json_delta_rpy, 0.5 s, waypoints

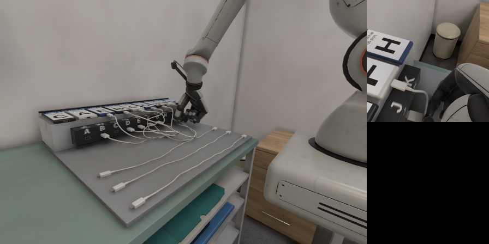R 638 -104 34, 40 29 -87, -2 -95 -32, 0, tips 23 57 154, 27 76 158, 9 62 98, -14 58 87, -30 56 79. Base. Camera 123 486 254, 62 -74 -27, -76 -65 5

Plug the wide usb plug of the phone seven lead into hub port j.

{"arm": {"position": {"x": 14.7, "y": 2.2, "z": 4.3}, "rotation": {"roll": -0.4, "pitch": -0.6, "yaw": 0.6}, "thumb": {"thumb_x": 2.7, "thumb_y": 5.8, "thumb_z": -2.2}, "index": {"index_x": 1.6, "index_y": -9.9, "index_z": -6.0}, "middle": {"middle_x": 0.0, "middle_y": -0.3, "middle_z": -1.7}, "ring": {"ring_x": -0.1, "ring_y": 0.1, "ring_z": -1.4}, "little": {"little_x": 0.7, "little_y": 0.0, "little_z": -0.2}}, "base": {"forward": 0.1, "left": 0.1, "turn_left": 0.0}}
